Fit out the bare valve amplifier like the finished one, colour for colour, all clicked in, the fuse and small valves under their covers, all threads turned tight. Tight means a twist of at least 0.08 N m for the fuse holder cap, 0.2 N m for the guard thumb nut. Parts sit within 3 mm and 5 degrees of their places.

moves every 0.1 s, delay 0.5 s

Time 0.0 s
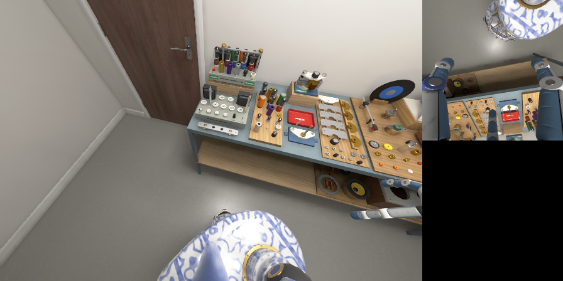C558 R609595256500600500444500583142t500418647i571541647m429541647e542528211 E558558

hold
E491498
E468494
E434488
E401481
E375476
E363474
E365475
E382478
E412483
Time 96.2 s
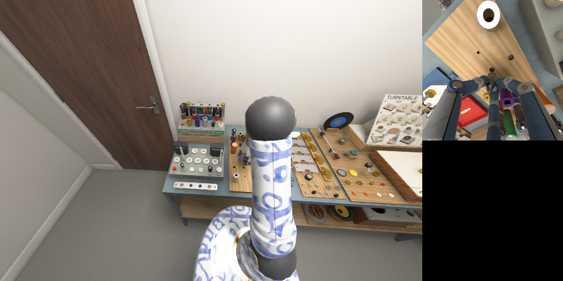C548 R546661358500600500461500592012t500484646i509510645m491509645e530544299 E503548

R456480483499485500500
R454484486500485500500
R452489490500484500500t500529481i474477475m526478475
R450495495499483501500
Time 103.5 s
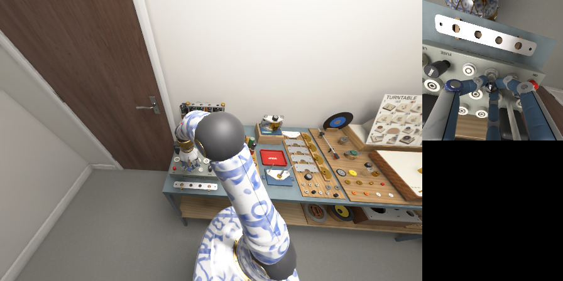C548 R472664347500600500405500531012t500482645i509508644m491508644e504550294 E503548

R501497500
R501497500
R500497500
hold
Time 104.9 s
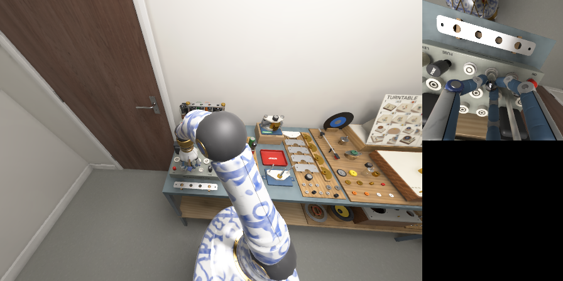C548 R472662347500600500405500531017t500480647i511510646m489509646e506549293 E503548

Rt500501500i505501501m495501501
Ri505500501
Ri503500501m496500501
Rt500500501
R501494500
R500483500i501500500
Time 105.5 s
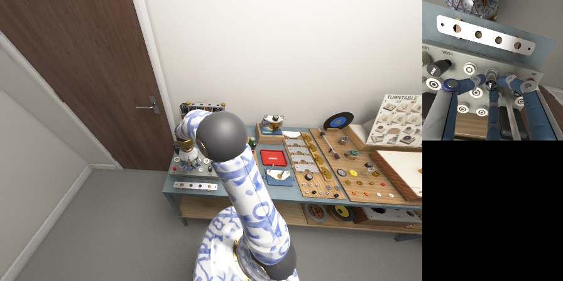C548 R472662347500600500405500531022t500478646i514511645m486510645e506549293 E503548

R502475499t500498500i502501500m498501500e505491488
R506473498500501500500
R517480493500502500500
R534494485500504500500
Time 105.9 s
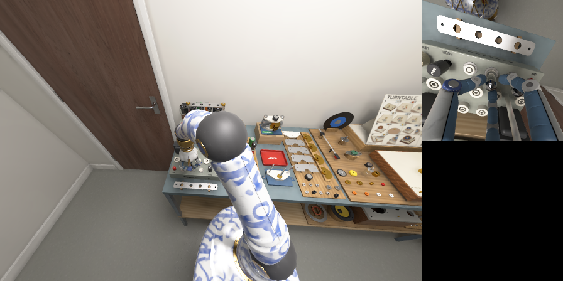C548 R472662347500600500405500531026t500479646i518511646m482510646e506549293 E503548

R547504480500506500500
R551506478499506499500
R551506479499506499500
R552507481499506500500
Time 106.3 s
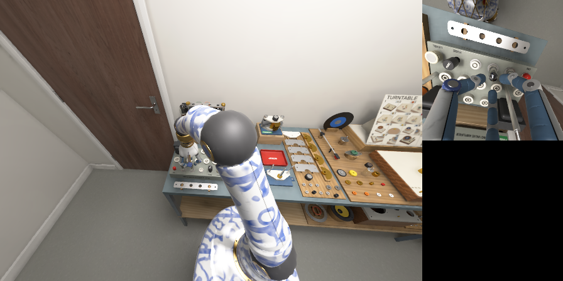C548 R474652346500600500405500531030t500477647i520512646m480511646e508545289 E503548

R554508485500507500500
R555508491500507499500
R555507498499507499500
R554507506499507499500
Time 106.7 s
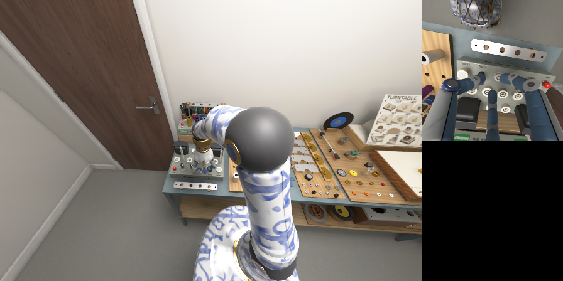C548 R496654337500600500408500540031t500477647i520512647m480511646e521538281 E503548

R553508513500507499500
R551508520500507499500
R550507525500507499500e503510528
R548506529500506499500
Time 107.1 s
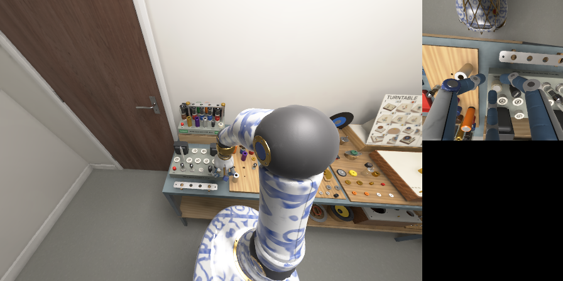C548 R516657334499600500412499548031t500477647i520512647m480511646e528536278 E503548

R546506531500506499500
R545507531500506499500
R538508526501505499500
R525510517501504499500
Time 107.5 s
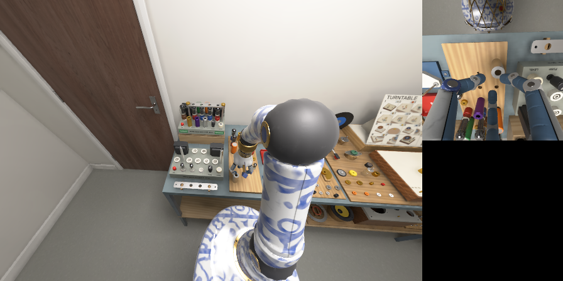C548 R541660342499600500418500558031t500477647i520512647m480511646e532538288 E503548

R514509509
R506506505
hold
hold
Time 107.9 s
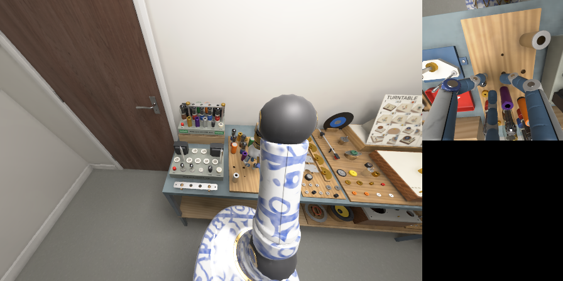C548 R557663353500600499423500563031t500477647i520512647m480511646e535543298 E503548

hold
R500500500
hold
hold
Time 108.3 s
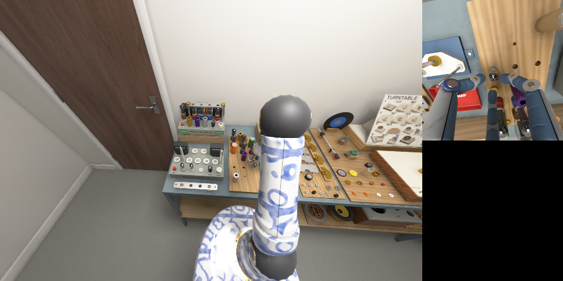C548 R562666358500600500424500565031t500477647i520512647m480511646e538547304 E503548

hold
hold
hold
R499500500
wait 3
R499508499
R499517499
R499520500
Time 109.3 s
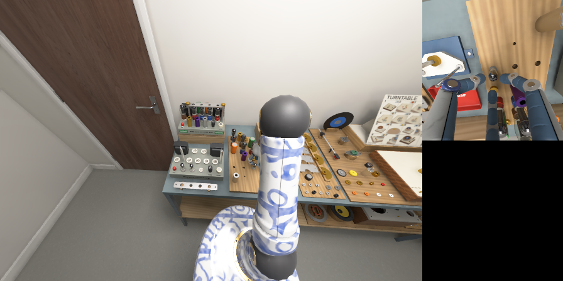C548 R562666358500600500424500565031t500477647i520512647m480511646e538547305 E503548

R500517500
R500510500
R500504500
hold
hold
